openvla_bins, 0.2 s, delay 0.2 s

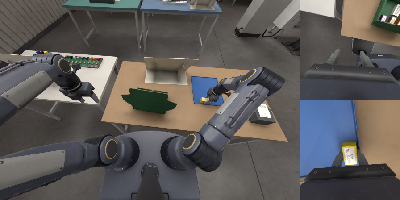R 485 2 863, -11 47 87, -22 85 -49, 42. L -308 3 511, 0 50 87, 100 0 -1, 65. Base. Head 0 60. Camera 776, 0 -50 -87

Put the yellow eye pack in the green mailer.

127 127 128 128 128 128 65 128 128 128 128 128 128 150 128 128 128 128 128
